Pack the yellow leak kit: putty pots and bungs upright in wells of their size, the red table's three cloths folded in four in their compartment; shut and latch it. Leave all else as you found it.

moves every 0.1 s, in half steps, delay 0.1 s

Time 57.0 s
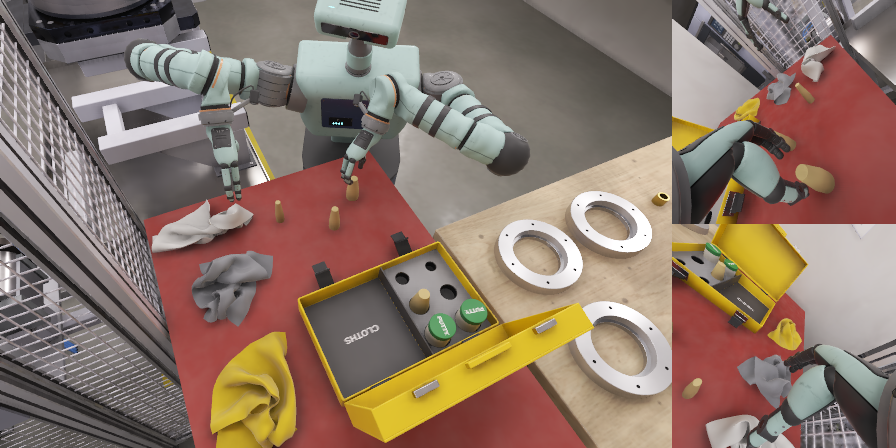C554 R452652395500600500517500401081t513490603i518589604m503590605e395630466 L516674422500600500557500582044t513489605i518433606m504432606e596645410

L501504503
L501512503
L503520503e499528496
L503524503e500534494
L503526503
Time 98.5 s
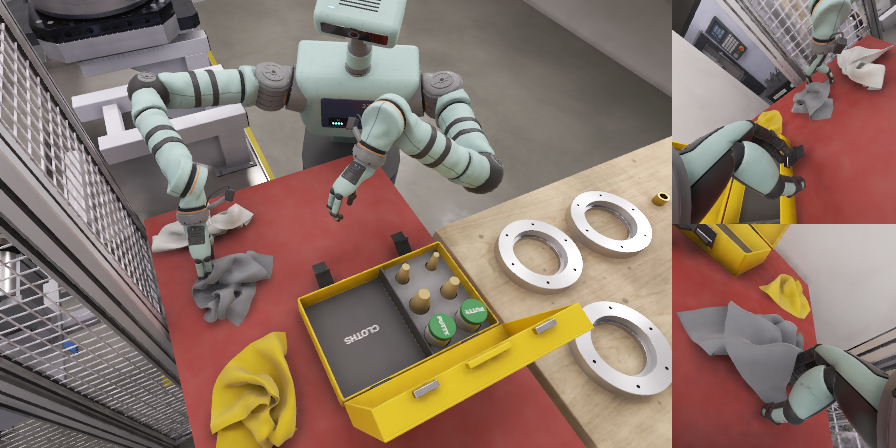C554 R435695368500600500512500401036t513515605i517564606m503564605e394644455 L508660383500600500565500576030t513482605i518439605m503440605e585656407

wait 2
Rt500500499
Ri499499499
Rt500504499i499496499m500497500
Rt500505500i500494500m500495500
Ri500496500
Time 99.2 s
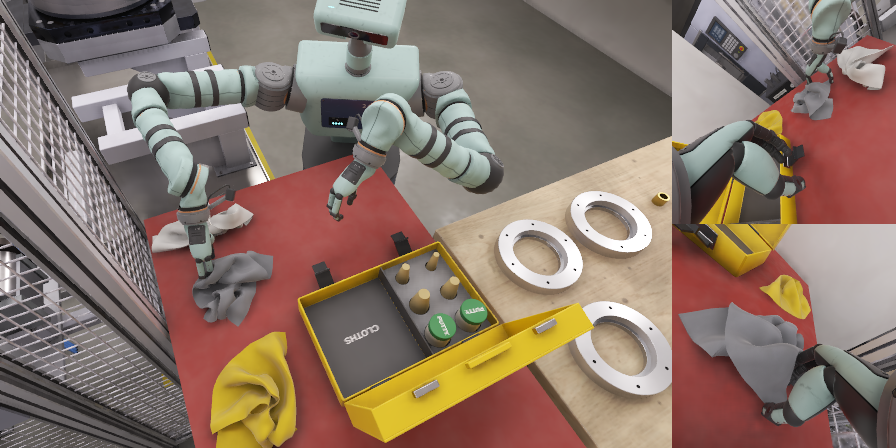C554 R435695368500600500512500401031t513517604i518561605m503562605e394644455 L508660383500600500565500576030t513482605i518439605m503440605e585656407

Rt500504500i500496500m500495500
Rt500504500i500495500m500495500
Rm500495500
Rt500504500i500495500m500495500
Rt500504500i500495500m500495500
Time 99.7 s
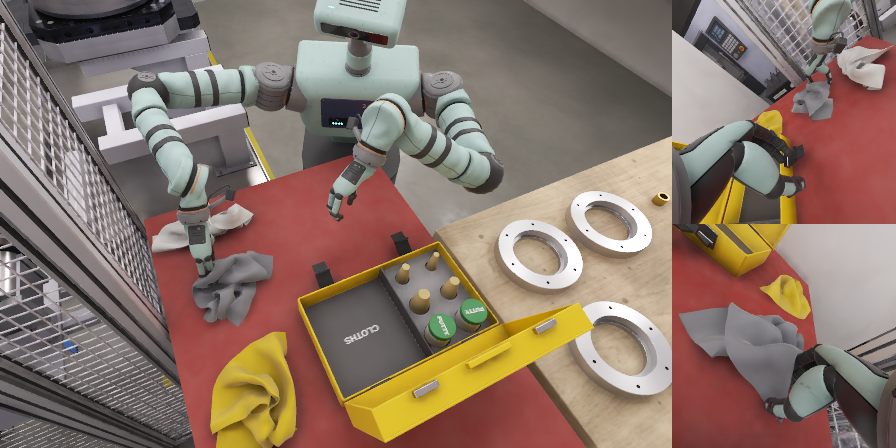C554 R435695368500600500512500401019t513523604i518555605m503554605e394644455 L508660383500600500565500576030t513482605i518439605m503440605e585656407

Rt500504500i500495500m500495500
Rt500504500i500495500m500495500
Rt500504500i500495500m500495500
Rt500504500i500495500m500495500
Rt500504500i500494500m500495500
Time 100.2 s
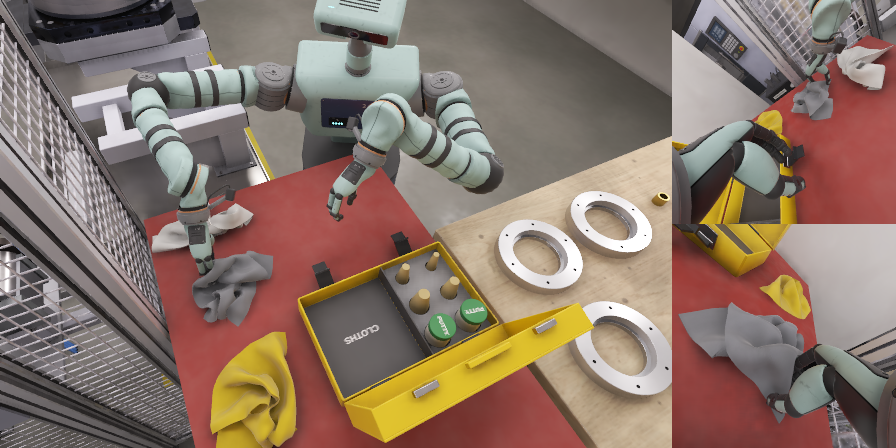C554 R435695368500600500512500401006t513528604i518547606m503547605e394644455 L508660383500600500565500576030t513482605i518439605m503440605e585656407

Rt500504500i500494500m500495500
Rt500504500i500494499m500495500
Rt500505500i500494498m500494500
Rt500506499m500494499
Rt500507498m500497498
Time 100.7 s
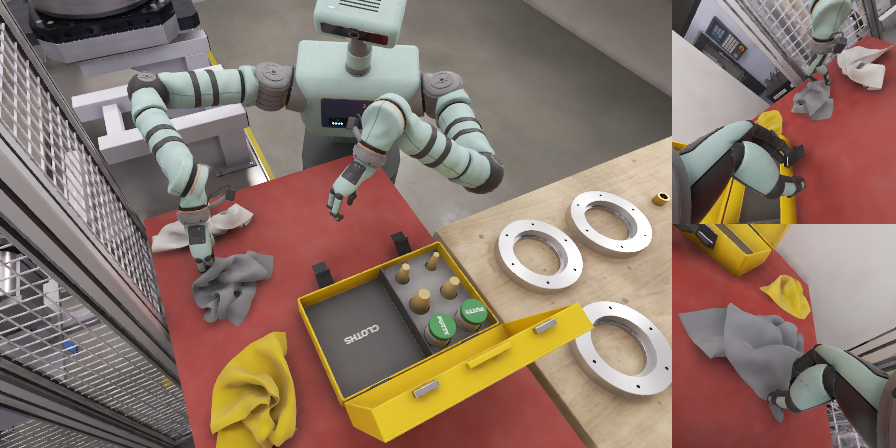C554 R435694368500600500512500401000t513530606i518542605m503542607e394643455 L508660383500600500565500576030t513482605i518439605m503440605e585656407

Rt501518494i498489496m501493496
Rt503527488i497483492m501490494
Rt503530486i497481491m501489494
hold
hold
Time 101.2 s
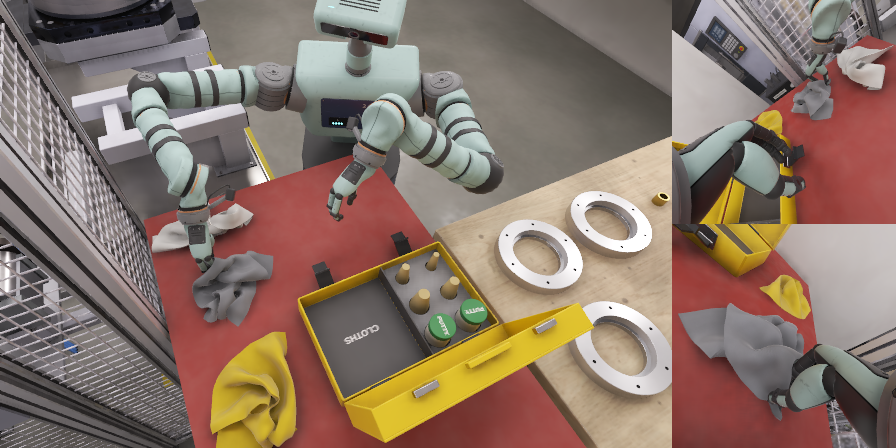C554 R435694368500600500512500401000t513531605i518540605m505541606e394643455 L508660383500600500565500576030t513482605i518439605m503440605e585656407

Ri497482491
hold
Rm500489494
R501494503
R501486503
R502476501t504531485
R504464501
R504456501
